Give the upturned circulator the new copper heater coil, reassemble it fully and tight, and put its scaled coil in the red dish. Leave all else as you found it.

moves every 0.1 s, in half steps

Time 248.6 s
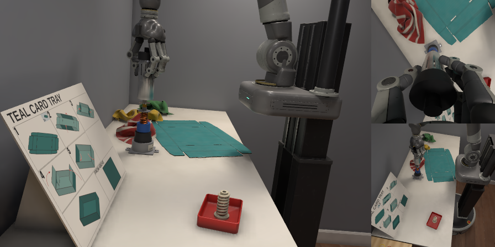C514 R466529544500600500588500453051t500462675i530521678m500536678r470520678e552412550

R501582502498482501500
R501576502498484501500e460514491
R501556502500488500500
R500534500501492502500
R503516501
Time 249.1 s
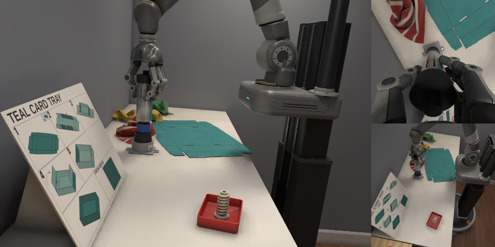C514 R465548544501600500594500465051t500462675i530521678m500536678r470520678e542416549

R503504501
hold
hold
hold
R497500499
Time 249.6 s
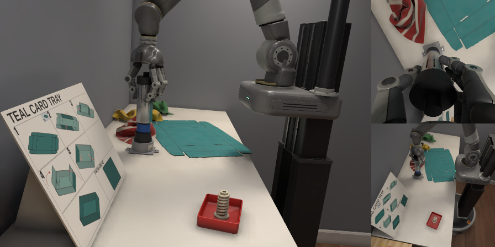C514 R466548544500600500594500465051t500462675i530521678m500536678r470520678e541416549

R497504499
R499508498
R502508499
R501508502
R500508500
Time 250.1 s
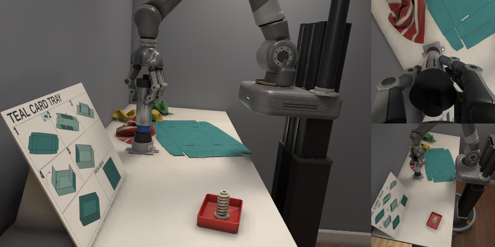C514 R465551544500600500594500465051t500462675i530521678m500536678r470520678e540417548

R500508500
R500508500
R500508500
R500508500
R500508500
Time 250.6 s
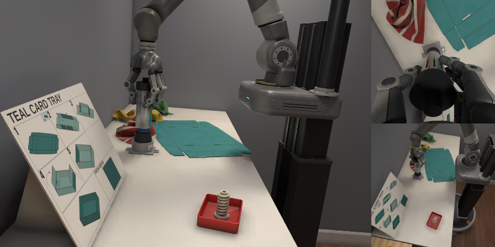C514 R465554544500600500594500465051t500462675i530521678m500536678r470520678e538417548

R500508500
R500508500
R503508501
R503508501
R500508500
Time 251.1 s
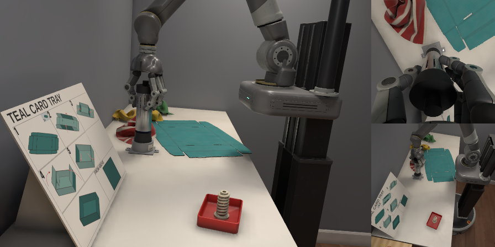C514 R465556544500600500594500465051t500462675i530521678m500536678r470520678e537418548

R500508500
R500506500
R500498500
hold
hold
hold
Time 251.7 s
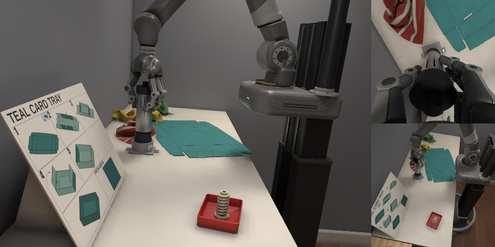C514 R465557544500600500594500465051t500462675i530522678m500536678r470520678e536418548

hold
hold
R500500500500542500500
R500500500500586500500
R500500500500602500500
R500500500500602500500
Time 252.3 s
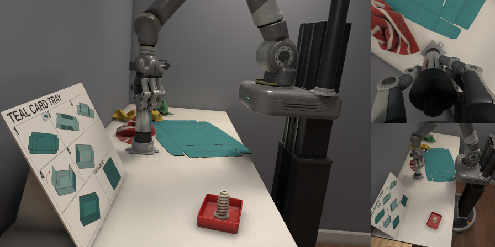C514 R465557544500600500555500417051t500462675i530521678m500536678r470520678e536419546

R500500500500602500500
R500500500500602500500
R502500499500600500500e501504470
R501500497500600500500
R501500497500602500500
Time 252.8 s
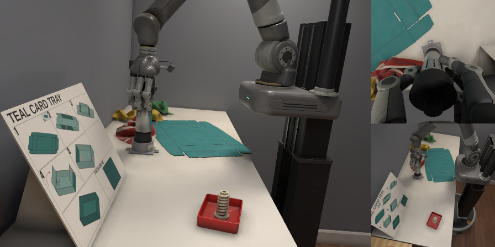C514 R465557544500600500471500404051t500462675i530521678m500536678r470520678e536419539

R501500497500602500500
R499500498500600500500
R499500498500600500500
R501500497500600500500e500508464
R499500498500600500500t500524493i500487496m500485496r500490496
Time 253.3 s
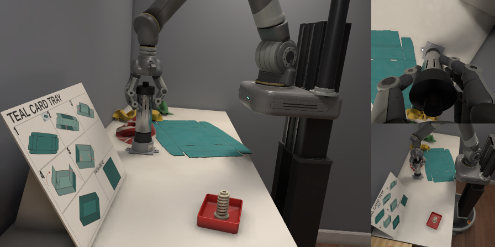C514 R465557544500600500404500472051t500462675i530521678m500536678r470520678e537421531

R499500498500602500500
R499500498500602500500
R499500498500600500500
R499500498500600500500e500516455
R499500498500600500500
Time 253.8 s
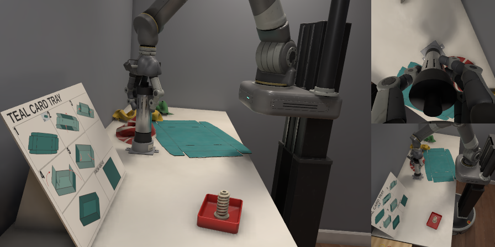C514 R466557544500600500430500572051t500462675i530521678m500536678r470520678e537424521

R499500498500600500500
R499500498500602500500
R499500498500602500500
R499500498500600500500e499536440
R497500499500600500500
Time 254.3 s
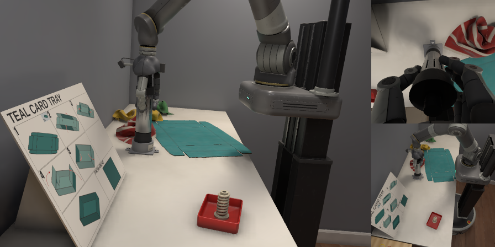C514 R466557544500600500512500599051t500462675i530521678m500536678r470520678e537431507

R497500499502600499500
R497500499500602500500
R498500501500600500500
R500500500500600500500
R500500500500602500500
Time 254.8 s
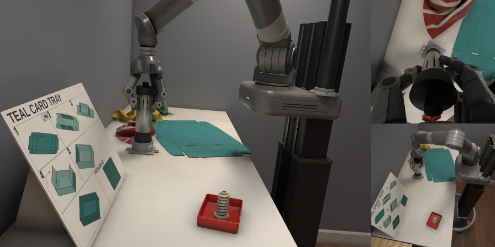C514 R465557544500600500593500537051t500462675i530522678m500536678r470520678e536444491

R500500500500602500500
R500500500500600500500
R500500500500600500500
R500500500500602500500
R500500500500594500500
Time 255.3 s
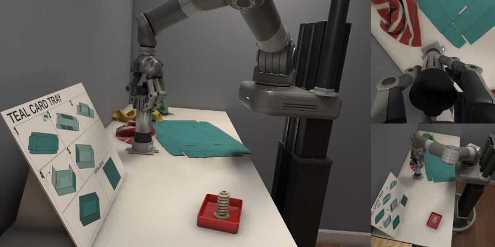C514 R465557544500600500582500443051t500462675i530521678m500536678r470520677e534462478

R500500500500556500500
R500500500500518500500
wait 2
Rt500512497i500493498m500492498r500495498
Rt500500501i500499500m500499500r500500501
Rt500499500i500501500m500501500r500502500
R500502500500490500500t500498500i500503500m500503500r500503500
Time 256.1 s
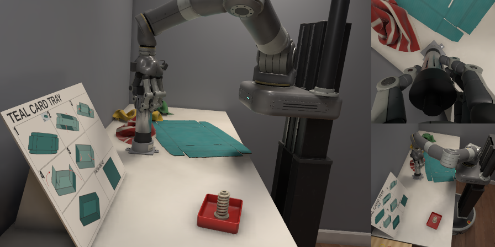C514 R465557544500600500572500430054t500460676i530522678m500537678r470521678e534466476

R500502500500454500500t500497500i500504500m500504500r500504500
R501500502500418500500t500492500i500513500m500508500r500513500
R501498502498402501500t500488500i500523499m500509500r500522500
R500498500500398500500t500491500i500519499m500505500r500519500
R500500500500398500500t500498500i500510499m500499500
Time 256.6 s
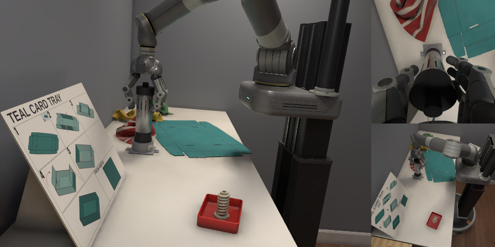C514 R465558544500600500600500497073t500450676i530542678m500546678r470540678e535453484

R500500500500398500500t500503500i500502500m500498500
R501498502500400500500t500504500
R501498502500400500500
R500498500500398500500
R500498500500398500500
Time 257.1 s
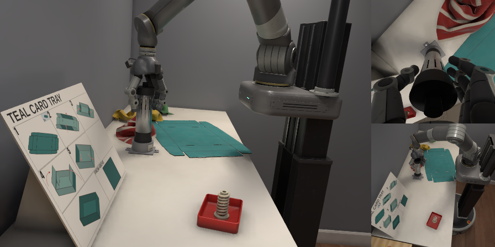C514 R465558544500600500557500582069t500453676i530545678m500545678r470544678e536437499

R500498500500400500500
R500498500500400500500
R500500500500400500500
R500500500500400500500e501474547
R500498500500400500500
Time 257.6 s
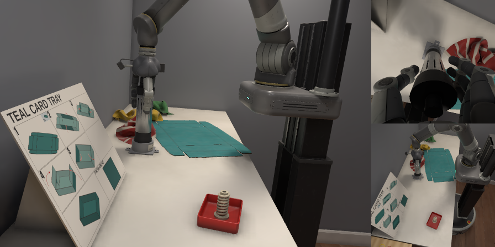C514 R465558544500600500463500593068t500453676i530545678m500545678r470544678e537427514

R500498500500400500500
R500500500500400500500
R500500500500406500500t500504500i500496500m500496500r500496500
R500498500500444500500t500505500i500495500m500495500r500495500
R500500500499482498500t500505500i500495500m500495500
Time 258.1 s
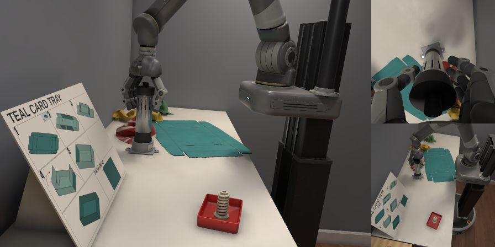C514 R465557544500600500406500535064t500455676i530542678m500542678r470542678e537422525

R500500500t500505500i500495500m500495500r500495500
R500500500500504500500t500505500i500495500m500495500r500495500
Rt500505500i500495500m500495500r500495500
Rt500500499i500495500m500495500r500495500
Rt500499500i500495500m500499500r500495500
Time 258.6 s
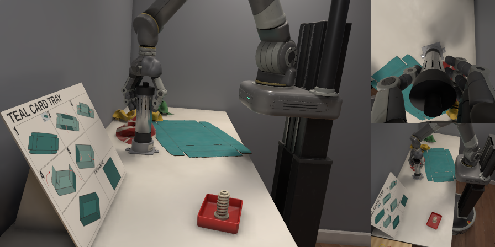C514 R465557544500600500406500535054t500460676i530535678m500537678r470535678e536422525

Ri500495500r500495500
R502500499500502500500i500495500r500495500
Ri500495500r500495500
Ri500495500r500495500
Ri500495500m500499500r500495500
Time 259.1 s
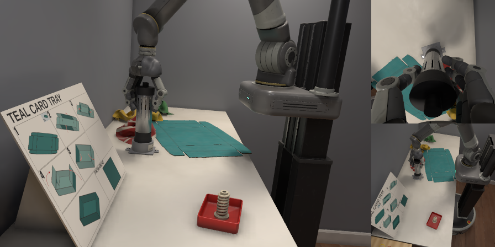C514 R465557544500600500407500536056t500459676i530528678m500538678r470528678e537422525

R500500500500502500500i500495500r500495500
Ri500495500r500495500
Ri500495500r500495500
Ri500495500r500501500
R500500500500502500500i500495500r500501500
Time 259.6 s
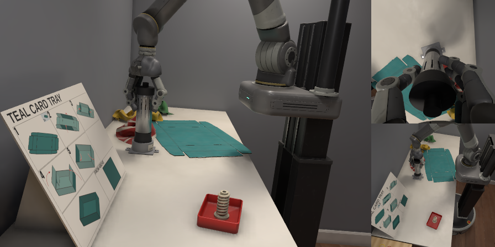C514 R465557544500600500407500536056t500458676i530521678m500538678r470524678e537422525

R502500499500510500500t500501500i500499500r500498500
R503500501500544500500t500513498i500495498m500493499r500492498e500508478
R501500502500582500500t500524494i500489496m500487497r500486496
R500502500500600500500t500532490i500484494m500482496r500482494
R502500499500602500500t500530490r500483494
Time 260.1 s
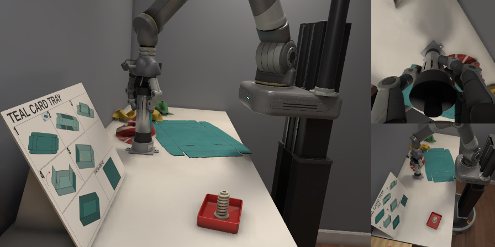C514 R465558544500600500439500579051t500462676i530519678m500536678r470523678e536425518

R500500500500600500500t500531490i500483494m500481496r500481494e501526448
R502500499500600500500t500530490
R502500499500602500500
R502502499500602500500
R502500499500600500500
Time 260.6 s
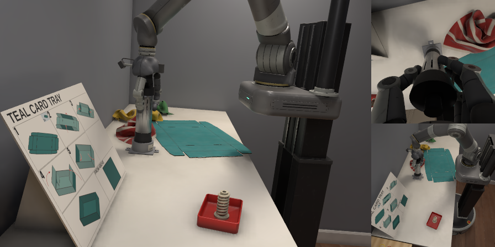C514 R465558544500600500533500595051t500462676i530519678m500536678r470522678e536433503

R501500497500600500500e497546441
R501502497500600500500
R501502497501598502500
R501500497499580503500
R501500497498560501500
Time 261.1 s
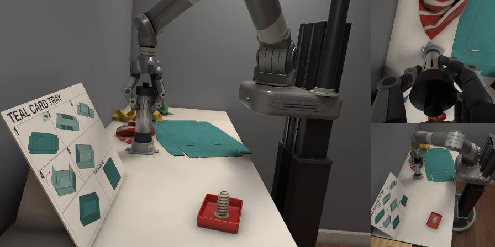C514 R465558545500600500595500532051t500462676i530519678m500536678r470522678e536446489

R499500498500552500500
R499500498500550500500
R499500498500550500500
R499500498500548500500
R499500498501530502500
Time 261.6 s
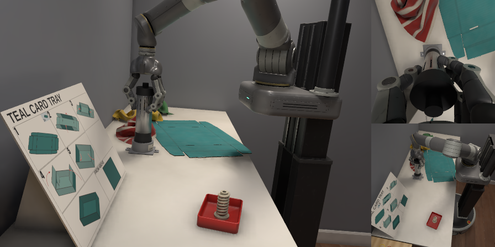C514 R465558545501600500599499485051t500462676i530517678m500537679r470522679e534455483

Ri500486495m500480495
hold
hold
R500500500500500500500
hold
